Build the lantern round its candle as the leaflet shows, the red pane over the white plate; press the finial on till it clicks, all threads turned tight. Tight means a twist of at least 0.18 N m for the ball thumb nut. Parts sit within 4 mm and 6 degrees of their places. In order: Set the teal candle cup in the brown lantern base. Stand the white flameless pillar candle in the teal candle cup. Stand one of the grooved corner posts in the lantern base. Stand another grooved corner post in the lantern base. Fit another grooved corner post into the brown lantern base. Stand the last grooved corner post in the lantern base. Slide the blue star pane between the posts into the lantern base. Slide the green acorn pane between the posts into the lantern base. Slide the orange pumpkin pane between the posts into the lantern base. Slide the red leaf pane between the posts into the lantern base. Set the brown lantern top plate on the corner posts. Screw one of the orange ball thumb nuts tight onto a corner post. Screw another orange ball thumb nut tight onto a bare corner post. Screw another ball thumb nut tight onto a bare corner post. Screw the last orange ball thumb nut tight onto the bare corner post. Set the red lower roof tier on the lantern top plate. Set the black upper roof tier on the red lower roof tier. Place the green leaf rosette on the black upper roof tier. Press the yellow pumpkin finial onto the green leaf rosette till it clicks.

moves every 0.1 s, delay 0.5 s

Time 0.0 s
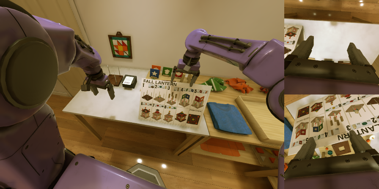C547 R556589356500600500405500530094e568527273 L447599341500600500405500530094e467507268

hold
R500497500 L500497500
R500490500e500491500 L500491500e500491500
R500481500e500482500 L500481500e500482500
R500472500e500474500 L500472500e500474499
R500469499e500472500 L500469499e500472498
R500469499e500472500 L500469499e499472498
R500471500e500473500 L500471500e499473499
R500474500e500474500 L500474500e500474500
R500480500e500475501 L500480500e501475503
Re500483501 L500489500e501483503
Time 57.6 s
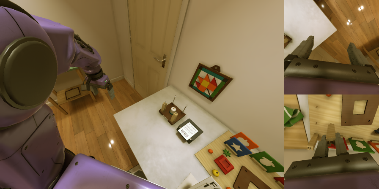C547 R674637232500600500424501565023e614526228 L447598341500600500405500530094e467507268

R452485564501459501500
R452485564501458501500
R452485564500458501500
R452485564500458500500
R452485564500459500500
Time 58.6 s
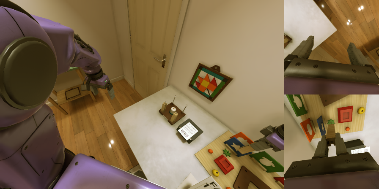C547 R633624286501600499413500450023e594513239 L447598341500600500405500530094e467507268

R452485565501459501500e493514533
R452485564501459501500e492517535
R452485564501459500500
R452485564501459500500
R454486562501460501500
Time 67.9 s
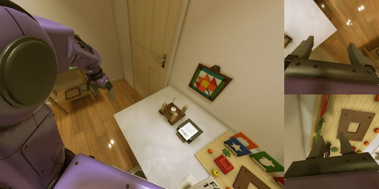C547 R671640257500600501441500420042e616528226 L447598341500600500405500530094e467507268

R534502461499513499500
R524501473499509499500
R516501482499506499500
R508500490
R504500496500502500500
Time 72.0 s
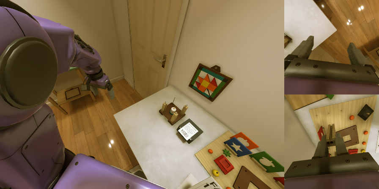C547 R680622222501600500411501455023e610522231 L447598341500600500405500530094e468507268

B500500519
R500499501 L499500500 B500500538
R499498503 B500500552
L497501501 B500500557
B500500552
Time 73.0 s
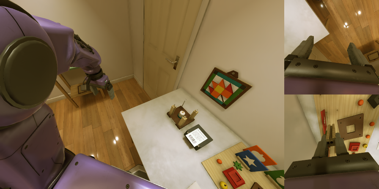C547 R680622222500600500411500455023e609522231 L447598341500600500405500530094e467507268

hold
hold
hold
hold
hold
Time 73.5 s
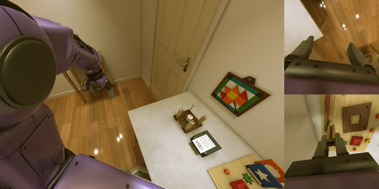C547 R680622222500600500411500455023e609522231 L447598341500600500405500530094e467507268

R489498518500506500500
R477495537500512500500
R466492556500518500500
R460492565500520500500
R458492569500522501500e461491543
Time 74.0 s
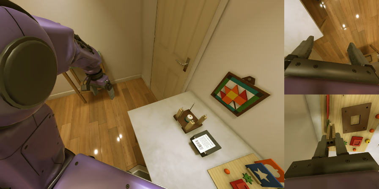C547 R680622222500600500411500455023e610522231 L447599341500600500405500530094e467507268

R458493570500523501500
R457494570501523501500
R457494571501523501500
R457494571501523501500
R457493571501523501500e458506531
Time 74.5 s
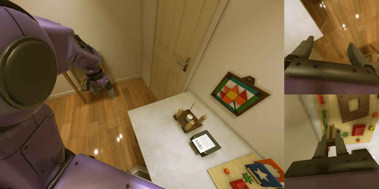C547 R671620237501600500404501471023e601518241 L447598341500600500405500530094e467507268

R457493571501523501500
R457493571500523501500
R457493571500522501500
R457493571500522500500
R457493571501523500500e481505508
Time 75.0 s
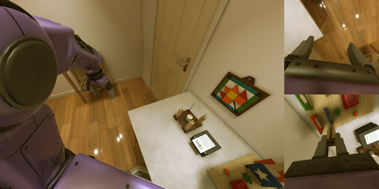C547 R653617267501600500400501504023e583517257 L447598341500600500405500530094e467507268

R457493571501523500500e491502504
R457492571501523501500e501501501
R458492571501523501500e501507507
R458492572501523501500e502513512
R458492572501523500500e501519517
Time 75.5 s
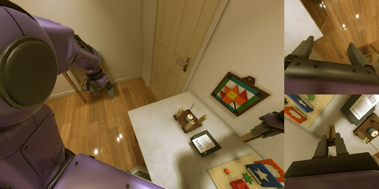C547 R635614297501600499407501537023e566521268 L447598341500600500405500530094e467507268

R458492571501523500500e504523519
R459493569502522500500e504529522
R464493560502519500500
R471494549501515500500
R480495535501511500500
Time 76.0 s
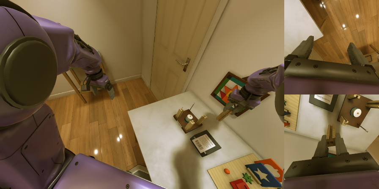C547 R617612327500600499425501566023e564524271 L447598341500600500405500530094e467507268

R486497523501508500500
R493498512
hold
hold
hold
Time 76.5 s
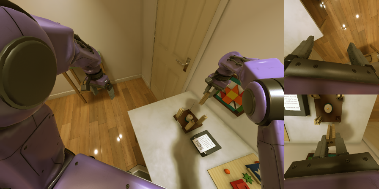C547 R601609354500600499448501585023e565535280 L447598341500600500405500530094e467507267

R500500500
hold
R500506500500501500500
R501516500499504500500
R501522500
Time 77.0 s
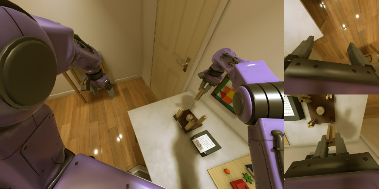C547 R597608360500600500454500589023e566540283 L447598341500600500405500530094e467507268

R501521501499503500500
R501517500
R500513500
R500510499
hold
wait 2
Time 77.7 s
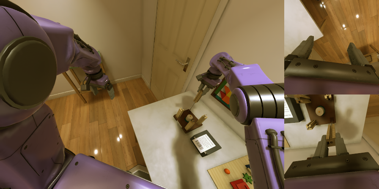C547 R597614360500600499457501590023e566543284 L447598341500600500405500530094e467507268

R500511500
R500522500
R500536500
R500544500
R500550500500501500500
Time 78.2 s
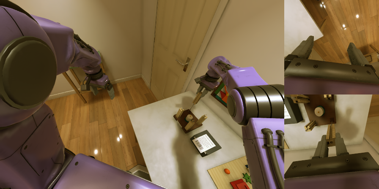C547 R597618360500600499457501590023e566544285 L447598341500600500405500530094e467507268

R500550499501502500500
R500544499501503500500
R500536500501504500500
R499525500
R500517500
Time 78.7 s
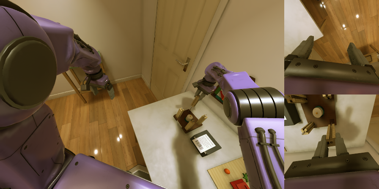C547 R597628360500600499458501591023e567549287 L447598341500600500405500530094e467507268

R500512500
R500510499
hold
hold
hold
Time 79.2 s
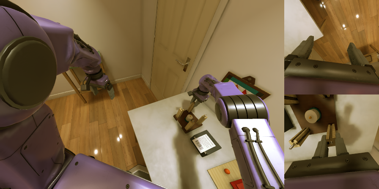C547 R597645360500600499461501592023e568558289 L447598341500600500405500530094e467507268

hold
R499500500500500500519
hold
hold
R500500500
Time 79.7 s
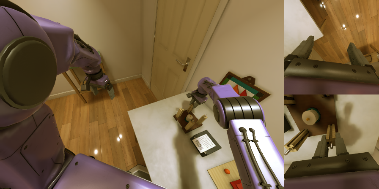C547 R597650360500600500462500592023e568560290 L447598341500600500405500530094e467507268

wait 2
R500484500
R501468498500501500500e494480497
R507453489500505500500
R514451476500511500500e496453485
R524463459500519501500e500449480
R532480444500526501500
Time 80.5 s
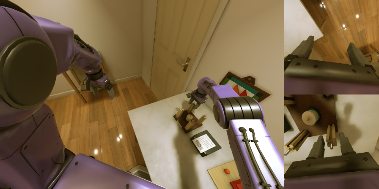C547 R597650360500600500462500592042e568560290 L447598341500600500405500530094e467507268

R538494434500531501500
R540501431500533500500
R541504431499533500500
R540506430499533500500
R540507430499532500500
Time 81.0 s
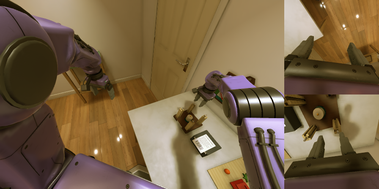C547 R601634354500600500472500596042e566545285 L447599341500600500405500530094e468507268

R540509430499532500500
R541509431499532500500e518492489
R541510431499533500500e521495490
R540509432500533500500e524497490
R539509432500532500500
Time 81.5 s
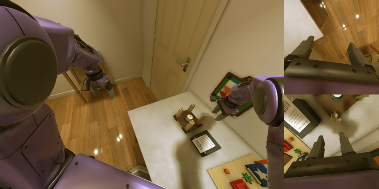C547 R618634326500600501518499598042e568531277 L447599341500600500405500530094e467507268

R540509432499532499500
R539510432499532500500
R538510434499531500500
R535509439499528500500
R528506452499522499500
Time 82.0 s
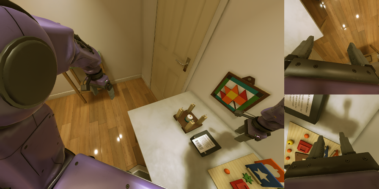C547 R635637296499600501562500579042e577527272 L447598341500600500405500530094e467507268

R520504466500516499500
R511502482500509499500
R504501492
hold
hold
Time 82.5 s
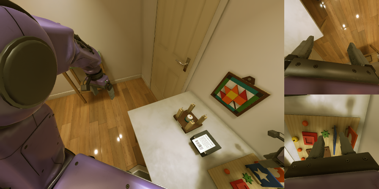C547 R652642268499600501590500543042e592528265 L447599341500600500405500530094e467507268

hold
R500515499500502500484
R500529499500504500500
R500535499500504500500
R500529500
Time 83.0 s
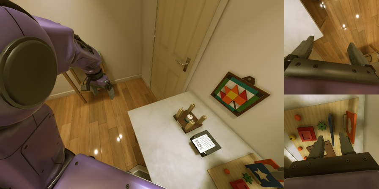C547 R657643259500600501596500529042e597529263 L447599341500600500405500530094e467507268

R500518500500501500500
hold
hold
hold
hold
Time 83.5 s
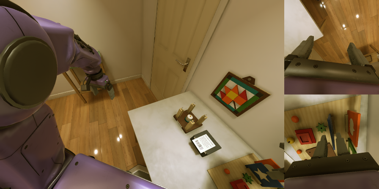C547 R657650259500600500597500526026e600533264 L447598341500600500405500530094e467507268

hold
R500500500500500500474
hold
hold
hold
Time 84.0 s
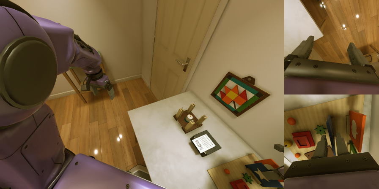C547 R657655259500600500597500525026e603536264 L447599341500600500405500530094e467507268

R500493500e495498503
R500483500
R498471504500496500500
R493463511500489500500
R485462524500476500500
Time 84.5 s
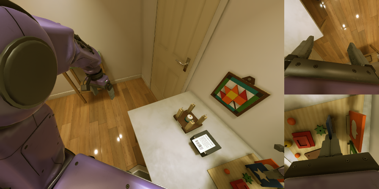C547 R657655259500600500597500525005e602536264 L447599341500600500405500530094e467507268

R475467540500460500500
R468472552499447500500
R465475559499440500500
R464475560500439500500e468486501
R463475561500438501500
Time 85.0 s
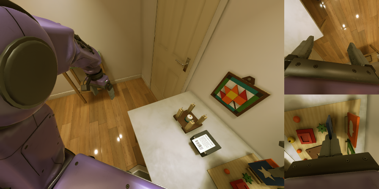C547 R656645261500600500595500532005e597531264 L447598341500600500405500530094e467507268

R463475560500439501500
R463475560500438501500
R463475560500439500500
R464476561500439500500
R464476561500439501500
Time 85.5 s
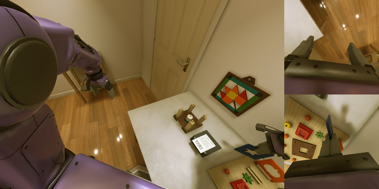C547 R642633283501600500543500590005e583523264 L447598341500600500405500530094e467507268

R464476560500439501500e497502504
R463477560501439501500
R463481560501439500500
R463485560501439500500
R464490560500440500500
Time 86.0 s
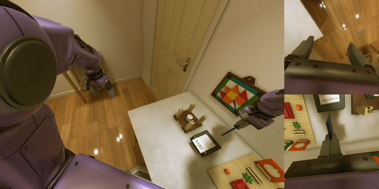C547 R626622309501600499455501589005e575519264 L447598341500600500405500530094e467507268

R468494554500446501500
R474497544500456501500
R482499530501470501500
R490499515501484500500
hold
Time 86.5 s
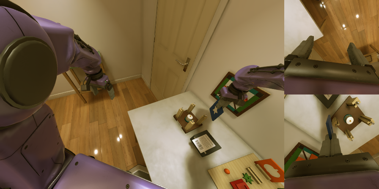C547 R611614335500600500402500518005e575522267 L447598341500600500405500530094e467507268

hold
hold
hold
R503509495500497500500
R505519491500494500500
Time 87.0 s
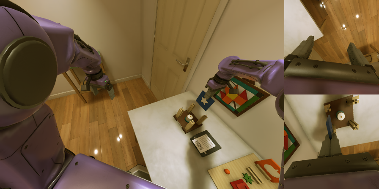C547 R602613350500600500406500467005e577531274 L447599341500600500405500530094e467507268

R504527491
R502529494
R501525498
R500519500
R500510500
hold
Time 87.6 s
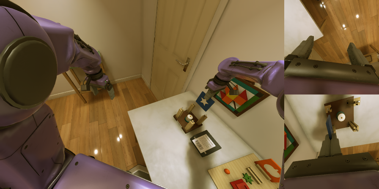C547 R602614349500600500406500465005e578530274 L447599341500600500405500530094e467507268

hold
hold
hold
hold
R500510500
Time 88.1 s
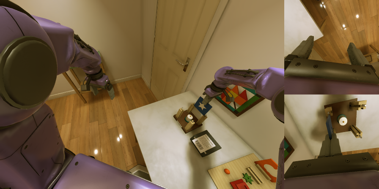C547 R603625347500600500408500462005e579533276 L447599341500600500405500530094e467507268

R500522500
R500536500
R500544500
R500548500e500525515
R500547500
R500538500
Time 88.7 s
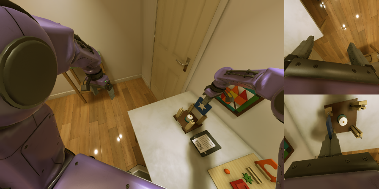C547 R603626347500600500408500462005e579533276 L447598341500600500405500530094e467507268

R499526500
R500513500
hold
R500501500
hold
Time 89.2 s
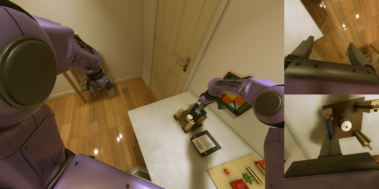C547 R603644347500600499408500461005e580543281 L447598341500600500405500530094e467507268

hold
R500500500500500500521
hold
hold
hold
hold
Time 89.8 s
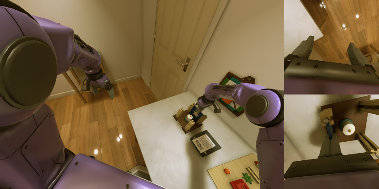C547 R603650347500600500408500462005e580547283 L447598341500600500405500530094e467507268

hold
R500484500
R502467497
R510456485
R520458469
R533471451500501500500
R542486440
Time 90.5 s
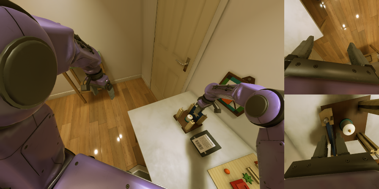C547 R603650347500600500408500462026e580547283 L447598341500600500405500530094e467507268

R546498433499502501500
R547503431499502501500
R547505430499502500500
R547506430499502500500
R547506430499502500500
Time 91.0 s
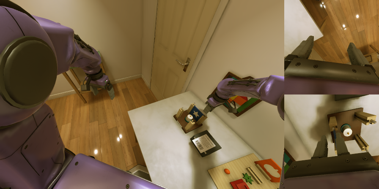C547 R611635337501600501408501462026e582533275 L447599341500600500405500530094e468507268

R547506431500502500500
R547506431500502500500e524496465
R547507431e523499465
R547506431499502499500e523502465
R547506431499502499500e524505463
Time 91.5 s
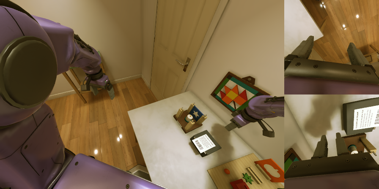C547 R631636308500600500406500465026e594524259 L447598341500600500405500530094e467507268

R547506431499503500500e523507463
R548506430499504500500
R548506430
R547506431e518514473
R544506435e515515484
